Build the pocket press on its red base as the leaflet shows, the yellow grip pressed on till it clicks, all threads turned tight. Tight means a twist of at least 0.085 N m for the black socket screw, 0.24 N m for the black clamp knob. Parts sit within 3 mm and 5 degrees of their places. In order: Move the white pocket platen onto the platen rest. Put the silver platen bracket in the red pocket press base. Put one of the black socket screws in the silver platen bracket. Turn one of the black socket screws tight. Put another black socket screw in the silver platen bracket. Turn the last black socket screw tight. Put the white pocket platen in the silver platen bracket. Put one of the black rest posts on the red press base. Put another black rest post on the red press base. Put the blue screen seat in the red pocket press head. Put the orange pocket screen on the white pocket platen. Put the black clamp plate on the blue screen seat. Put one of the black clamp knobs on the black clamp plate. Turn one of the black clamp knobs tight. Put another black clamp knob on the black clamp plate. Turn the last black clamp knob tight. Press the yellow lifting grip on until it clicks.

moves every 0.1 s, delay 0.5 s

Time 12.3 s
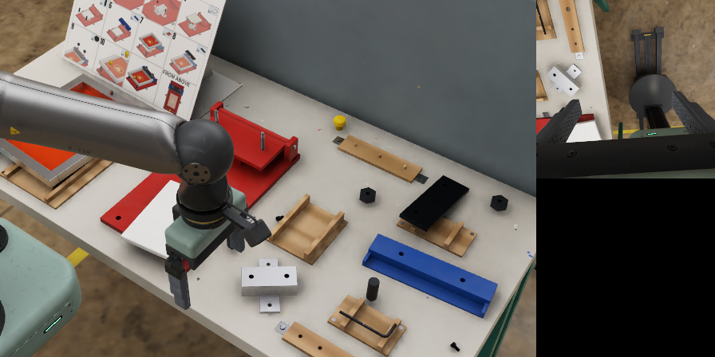C545 R480708411500600500441500419110e391637420

hold
B501500503
B504500509
B508500519
B513500529
B517500538
B521499546
B525497553
B528496560
B531495566
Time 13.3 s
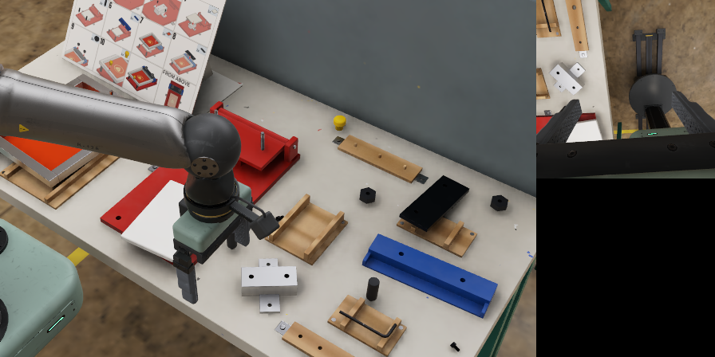C545 R483708415500600500445500417110e393637420

B534493571
B536491575
B536488577
B536485579
B536483580
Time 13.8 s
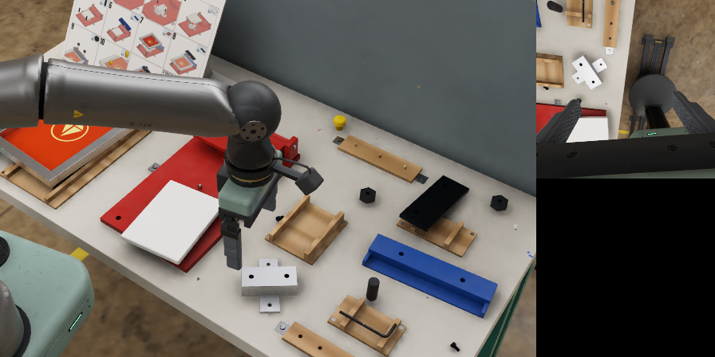C545 R496708431500600500462500407110e405637419

B535481579
B533479577
B530479574
B526479570
B522479565
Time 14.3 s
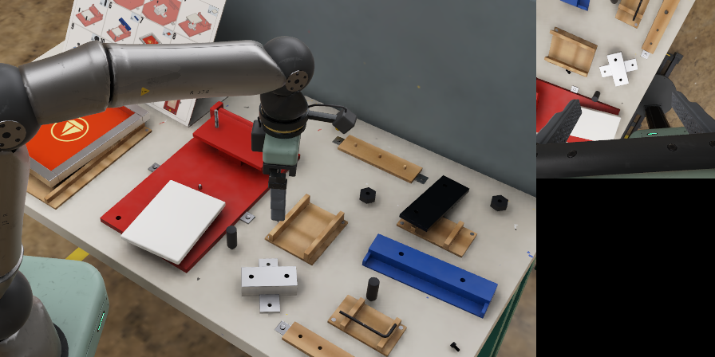C545 R506708455500600500491500400110e423637417

B520480559
B517481552
B513484544
B510487536
B506490527
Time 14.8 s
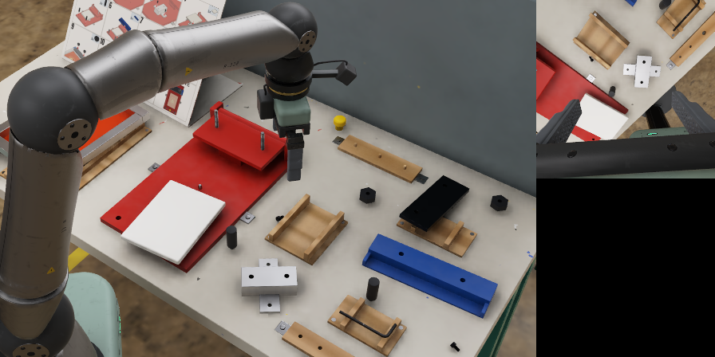C545 R507708473500600500517500401110e439637415

B504494518
B502497508
hold
hold
hold
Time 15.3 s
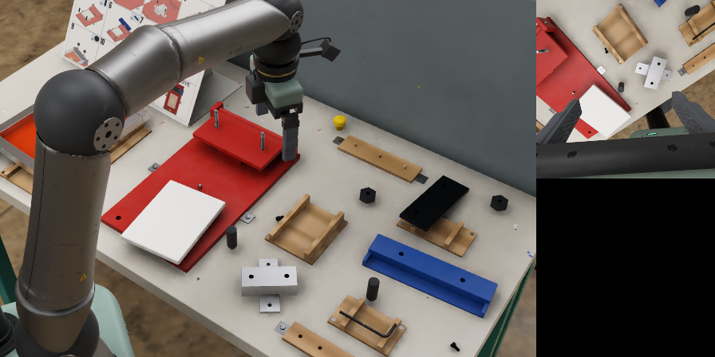C545 R503708484500600500537500407110e447637414

hold
hold
hold
R492504502499499499500
R481510504497497499500
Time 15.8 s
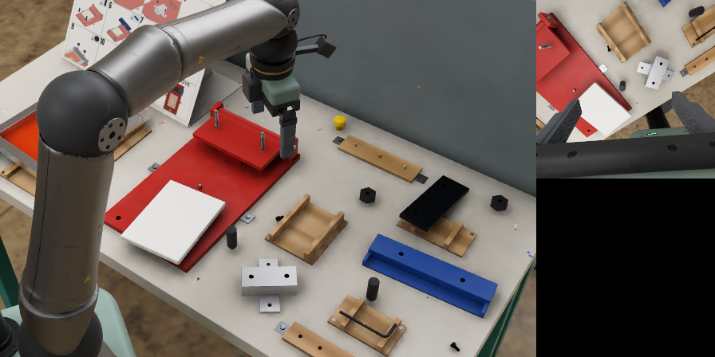C545 R502708485500600500539500408110e447637414

R466517507493494497500
R455523508490492495487
R448526509487490493500
R447527510485488492467
R449527510485487490500
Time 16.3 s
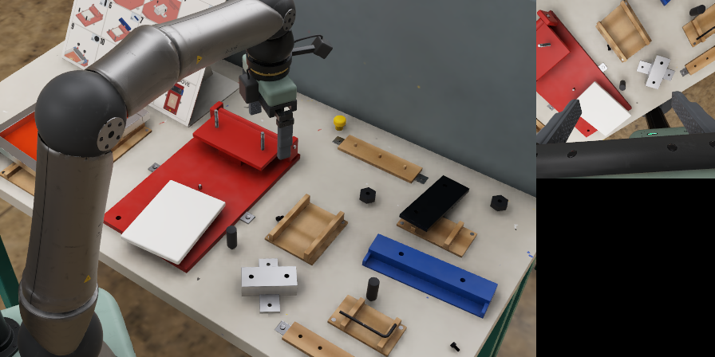C545 R499709486501600499540499408110e447637414

R450526510485486489477
R450525509485485488500
R451525510485485487479
R451524511487486487500
R450526512488487487494
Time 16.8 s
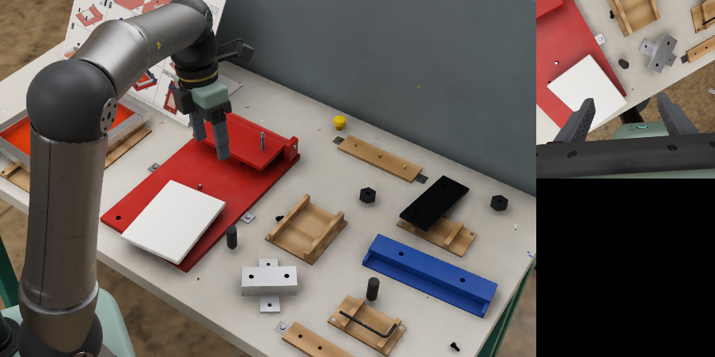C545 R476721490513597480552477418075e444637419

R451528511489487486500
R452529511491488487500
R458531508493490490500
R469532504495493492500
R487525500497496495500e491521523
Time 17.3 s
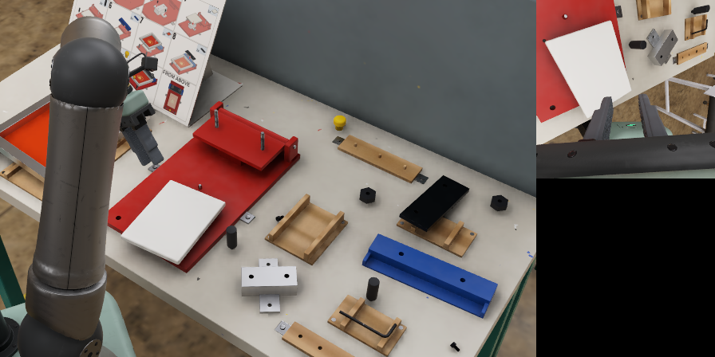C545 R449735495543582462562443445031e444644440

R500516497499498498500
R505507496
R502502498
hold
hold
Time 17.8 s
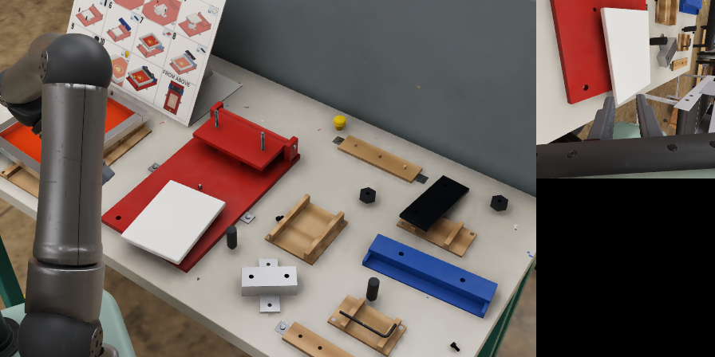C545 R424753500568562462554422469025e432661466

hold
R503508498499500500500
R506516496
R509518495500500499500
R510515494
R507509496
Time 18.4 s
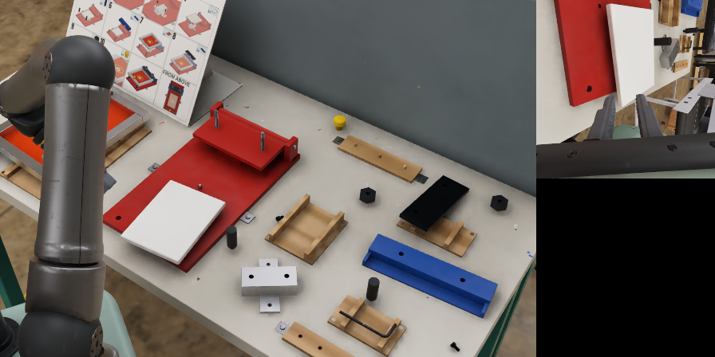C545 R425756499569562462554421470025e433663469

hold
R500500500
hold
hold
hold
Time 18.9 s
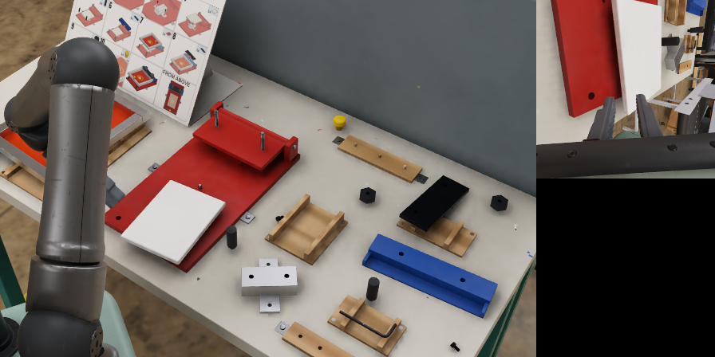C545 R429763497570561462553421470025e434666471

hold
R501500501
hold
R500500500
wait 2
R503503498
R507506496
R512510493
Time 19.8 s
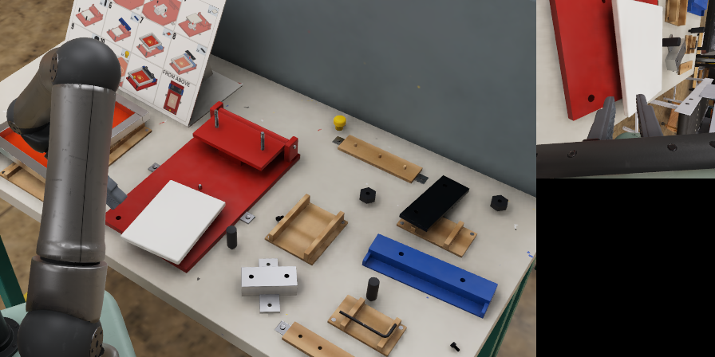C545 R430764497569561462553421470025e434666471

R514512492
R514512492
R512511493
R508507495
R504504498
R502502499
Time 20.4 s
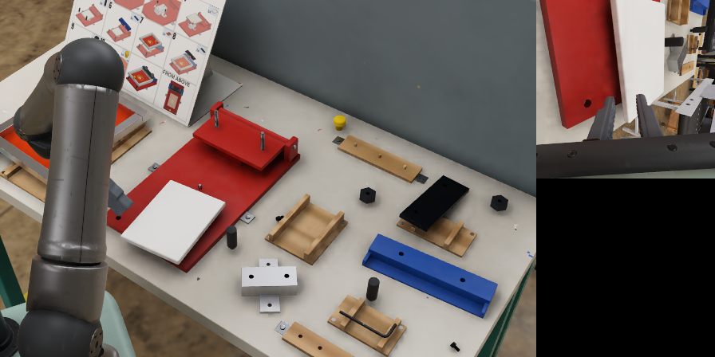C545 R433766495569561462553421470025e435666471

hold
hold
hold
R500499500500500499475
hold
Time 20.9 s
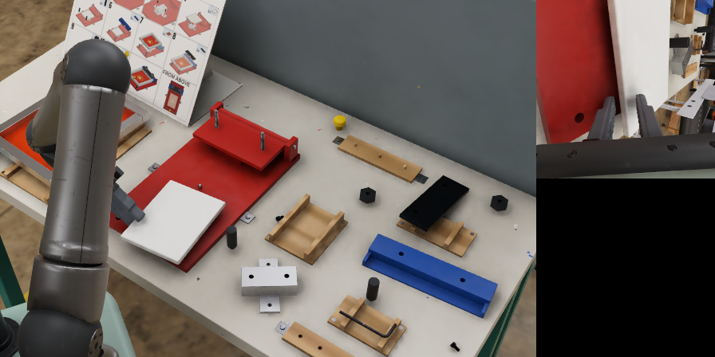C545 R438771492569561462553421470025e438667471

hold
R500501500
hold
hold
hold
R495496503
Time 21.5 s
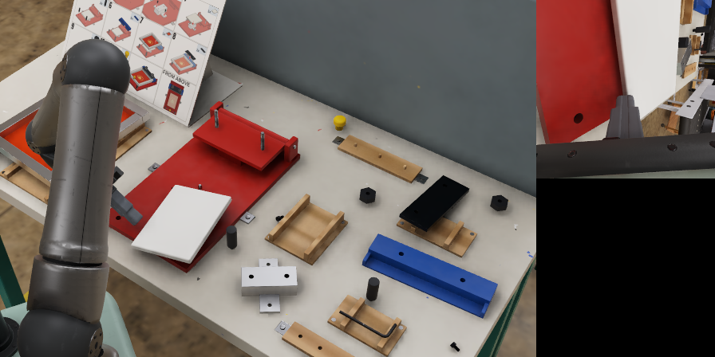C545 R438771492570560462553420470000e438667471

R490490506499500500510
R487483508498496496508
R490479509497491490532e484501503
R502483506497487485500
R515491501496485483537
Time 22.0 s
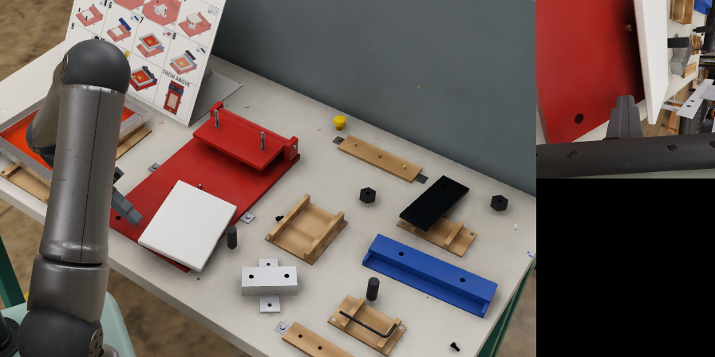C545 R438771492570560462553420470000e437667471

R519497499497486484500
R518500499499489487500
R515502499499493492500
R511502499499496496500
R506501499
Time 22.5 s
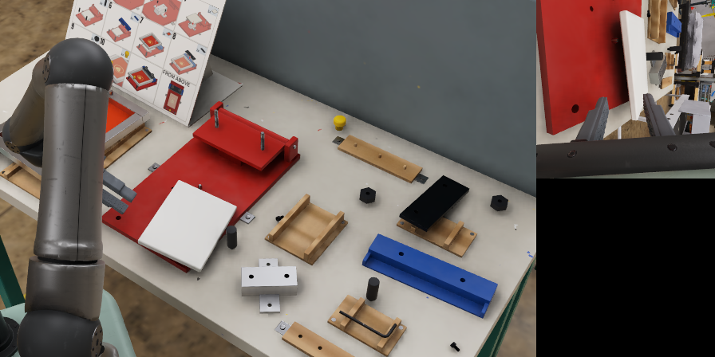C545 R436762495584546471542411481052e431667472

hold
hold
hold
R504502499
R510503498
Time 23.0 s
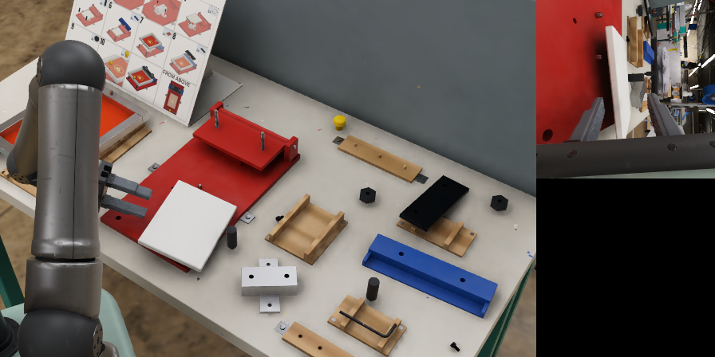C545 R444763495594530483529405489052e428669474

R516505497501500501500
R519506497
R519506497500501501500
R516505498500501501500
R511504498
R506502498
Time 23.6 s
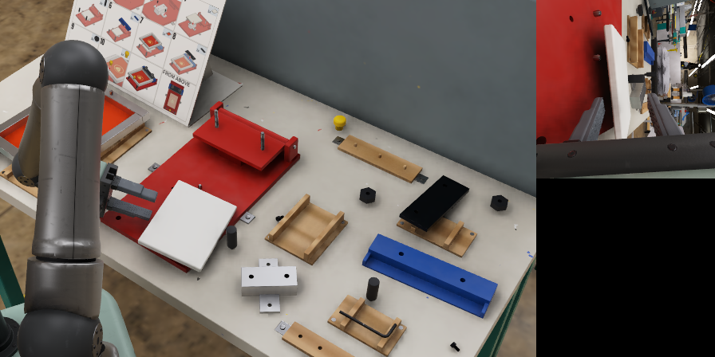C545 R447764494594530484529405489052e429669474

R503501499
hold
hold
hold
R500500500500499500487
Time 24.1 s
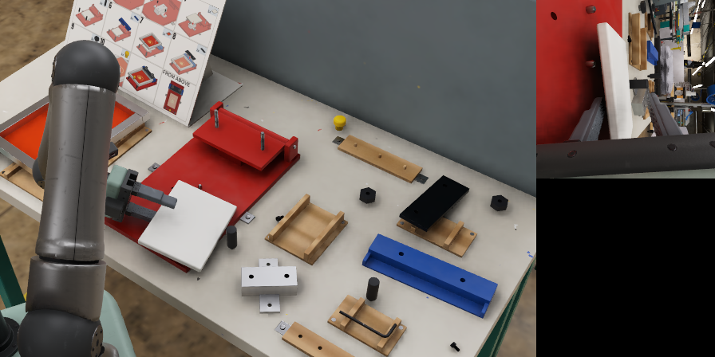C545 R455766493593532483530405488052e433669473

hold
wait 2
R500499500500501500487
hold
R500500500500500500500
hold
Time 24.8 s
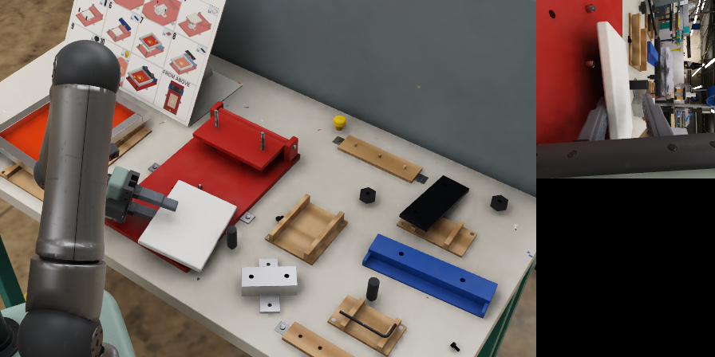C545 R456767493593532484530405488039e433669473

R500500500500500500474
hold
hold
hold
hold
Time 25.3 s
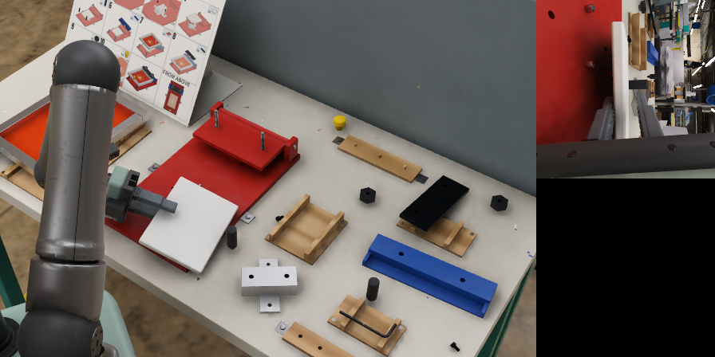C545 R456766493593532483530405488026e434669473

hold
R497500501
R494499501
R489498502e498501501
R484497503e496502502
R482495503
R482493503
R485488503
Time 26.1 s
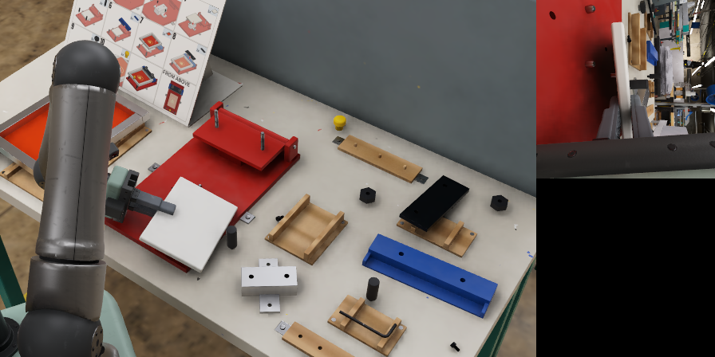C545 R455766493593532483530405488012e433669473

R489484503
R503481502
R520481503500502499500
R539484504500504498500
R552489506499505498500
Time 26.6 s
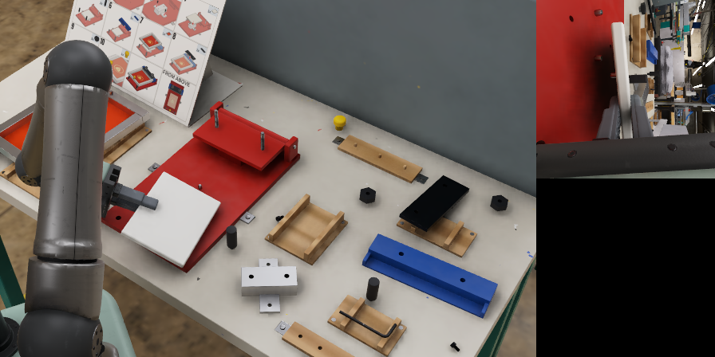C545 R446764494593532483530406488012e430669474

R559492506499506498500
R561495506499507497500e529501496
R561496506499507497500
R562498506499507498500
R562500506499507498500
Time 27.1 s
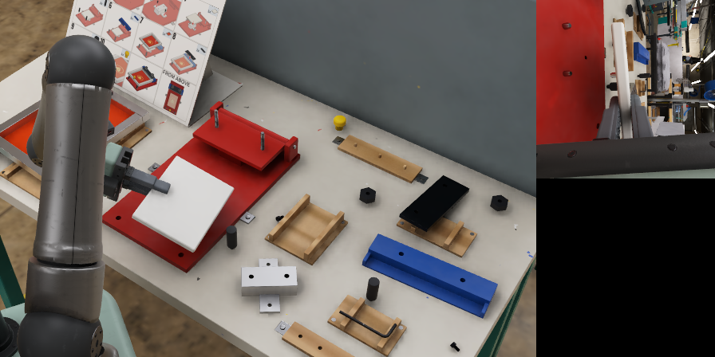C545 R456755496593531480529405487012e433663468

R561502506499506497500
R554507506499505498500
R543510505499503499500
R526513503499502499500
R510513501e510513506
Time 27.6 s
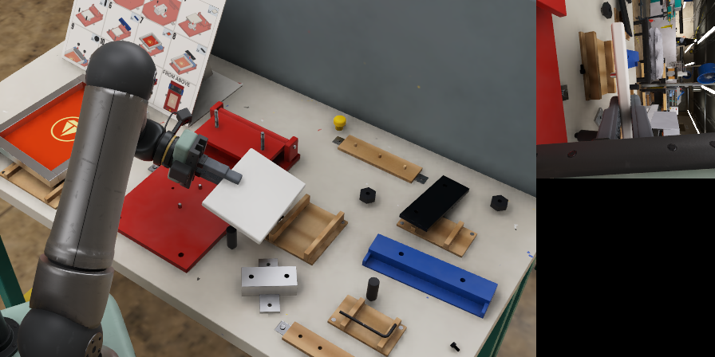C545 R487753499590528468524404485012e448664466

R502508501e506507503
hold
hold
hold
R499502500
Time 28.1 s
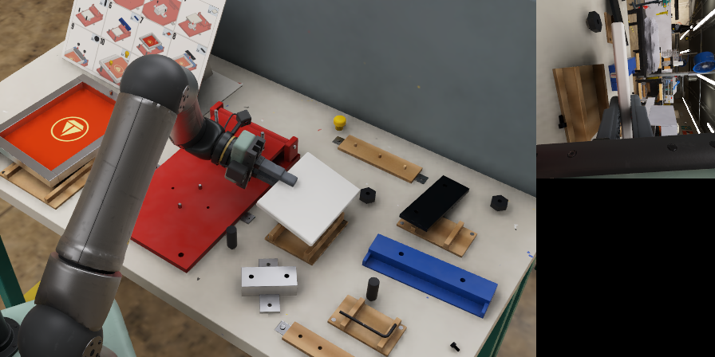C545 R513757502588525459520403485012e458672469

R499504500
R500507501
R500509501
R499511501
R499511501
R499509501
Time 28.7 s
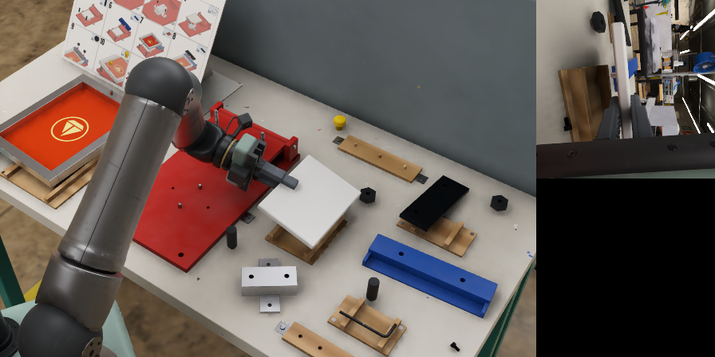C545 R513759502588525459520403485012e460674470

R500506500
hold
hold
R500502500
hold
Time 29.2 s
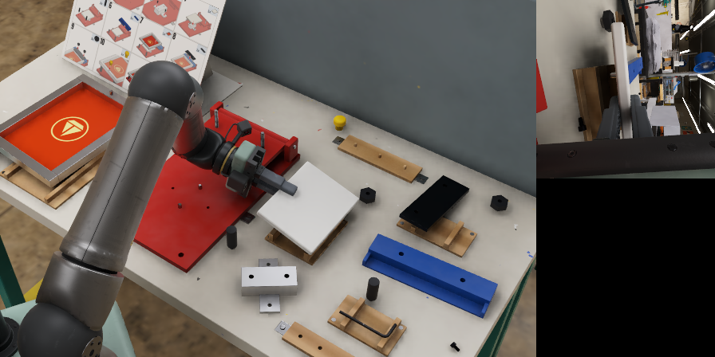C545 R513765503588525459520403485012e460677472

R500502500502500502531
hold
hold
hold
R500500500500500500531
hold
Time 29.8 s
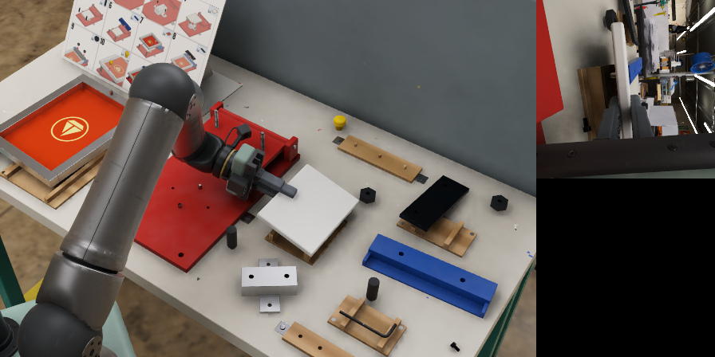C545 R513766503588523459519403486012e460679474

hold
hold
hold
hold
R500503500501500502500
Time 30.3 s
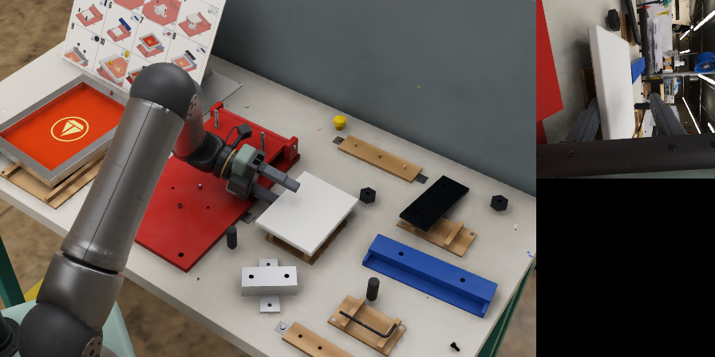C545 R513766503588525459520403485058e461679473

R499505500501501504500
R497506497501503505500
R494507493501506505500
R490507489501508504500
R488507486500508504500
R491501487500508503500
R490501487500508503500
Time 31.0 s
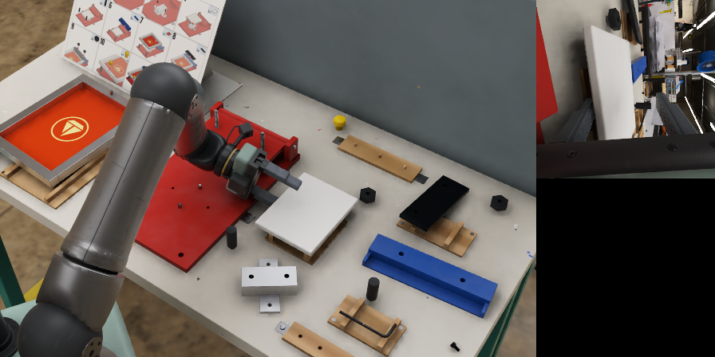C545 R513766502587526459522404484073e461678473

R490501489501507502500
R490501490501505502500
R490501490500503502500
R491501491500502501500
R490501492501501501500
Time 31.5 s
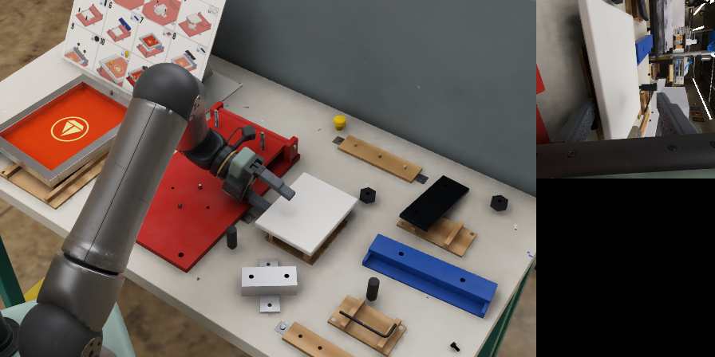C545 R509768497579532448524405479073e462678472

R490501493
R490501493501500502500
R490501493
R492500494
R495500496
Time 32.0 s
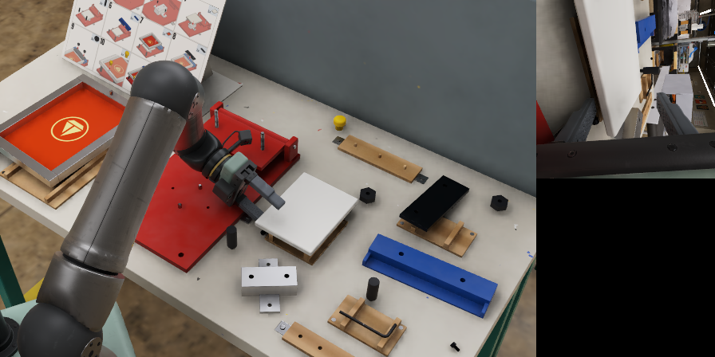C545 R504768492574535443525406476073e462676471

R497501498
hold
R500500500500500501500
hold
hold
